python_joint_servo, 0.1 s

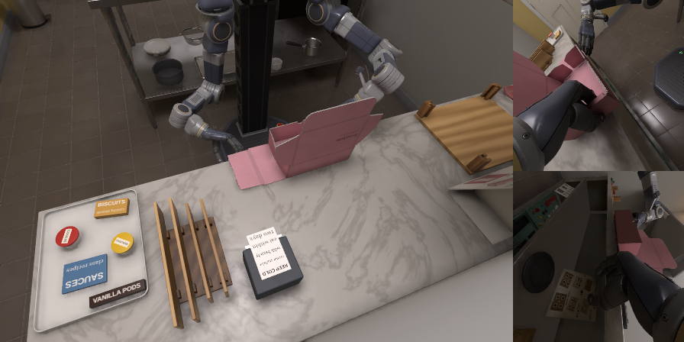R joints 83 11 -46 101 76 -87 -123, 462 -284 767, 79 9 -61, 7 97 22, 44, tips 15 17 124, 21 76 125, 4 76 125, -12 76 122, -27 79 109. L joints 31 74 -66 75 96 -88 -54, 510 87 855, 1 5 -100, 9 99 5, 4, tips 15 -40 123, 20 -59 124, 4 -58 123, -12 -58 120, -27 -57 109. Torso joints 440. Base. Camera 1029 -407 1567, -52 20 -83, 33 94 3
right.servo_j([1.457, 0.200, -0.800, 1.765, 1.326, -1.526, -2.150])
right.gripper.move(0.044)
right.move_thumb(0.015, 0.017, 0.124)
right.move_index(0.021, 0.076, 0.125)
right.move_middle(0.004, 0.076, 0.125)
right.move_ring(-0.012, 0.076, 0.122)
right.move_little(-0.027, 0.079, 0.109)
left.servo_j([0.544, 1.296, -1.159, 1.309, 1.674, -1.538, -0.945])
left.gripper.move(0.004)
left.move_thumb(0.015, -0.040, 0.123)
left.move_index(0.020, -0.059, 0.124)
left.move_middle(0.004, -0.058, 0.123)
left.move_ring(-0.012, -0.058, 0.120)
left.move_little(-0.027, -0.057, 0.109)
torso.move(0.440)
base.move(0.000, 0.000, 0.000)

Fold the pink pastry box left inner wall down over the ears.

right.servo_j([1.413, 0.295, -0.782, 1.795, 1.374, -1.512, -2.041])
right.move_middle(0.004, 0.077, 0.125)
left.servo_j([0.545, 1.293, -1.160, 1.309, 1.673, -1.537, -0.947])
left.gripper.move(0.000)
left.move_thumb(0.015, -0.059, 0.115)
left.move_index(0.020, -0.045, 0.119)
left.move_middle(0.005, -0.048, 0.118)
left.move_ring(-0.012, -0.057, 0.120)
